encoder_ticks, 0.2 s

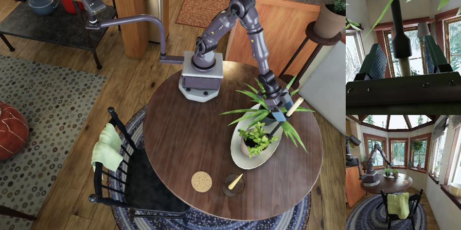R joints -36 22 13 126 9 -20 -12, 310 344 977, 53 59 -60, -75 67 0, 64. Camera 859 -102 1804, -52 -3 -86, -8 100 1
1641,2295,2201,3485,2146,1815,1913,64

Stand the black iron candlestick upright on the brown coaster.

1635,2316,2196,3460,2149,1817,1907,64
